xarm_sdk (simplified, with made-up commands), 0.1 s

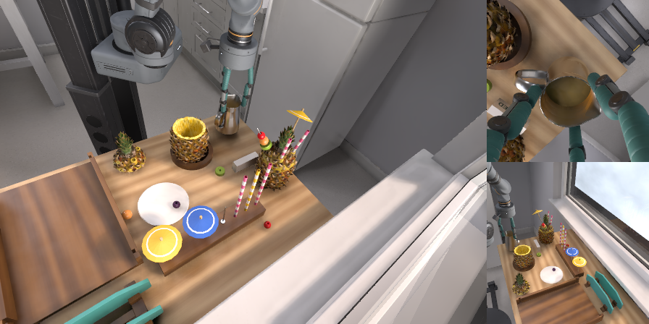R 395 -101 138, 0 0 -100, -64 77 0, 70. Base. Camera 463 -759 638, 2 64 -77, 98 15 15
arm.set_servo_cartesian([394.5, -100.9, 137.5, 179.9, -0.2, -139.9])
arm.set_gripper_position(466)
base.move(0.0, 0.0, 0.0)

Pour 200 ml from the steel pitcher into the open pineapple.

arm.set_servo_cartesian([394.5, -100.8, 139.0, 180.0, -0.1, -139.9])
arm.set_gripper_position(332)
base.move(0.0, -0.1, 0.0)
